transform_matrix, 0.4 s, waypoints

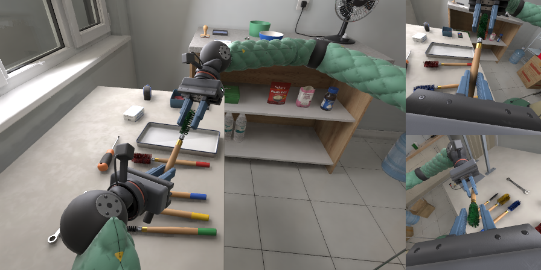R 799 -150 267, 16 82 -55, 94 -29 -15, 30. L 821 -36 200, -17 -91 -38, -98 19 0, 17. Camera 680 308 577, 14 -79 -59, -98 -20 4
right matrix: 0.285 0.945 0.163 0.799 0.499 -0.291 0.816 -0.150 0.818 -0.152 -0.554 0.267; gripper: 0.030
left matrix: -0.069 -0.982 -0.173 0.821 -0.370 0.187 -0.910 -0.036 0.927 0.001 -0.376 0.200; gripper: 0.017

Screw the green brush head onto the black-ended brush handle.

right matrix: -0.577 0.801 0.160 0.799 0.537 0.224 0.813 -0.150 0.615 0.555 -0.560 0.267
left matrix: -0.069 -0.982 -0.173 0.821 -0.369 0.186 -0.911 -0.036 0.927 0.001 -0.375 0.200; gripper: 0.000
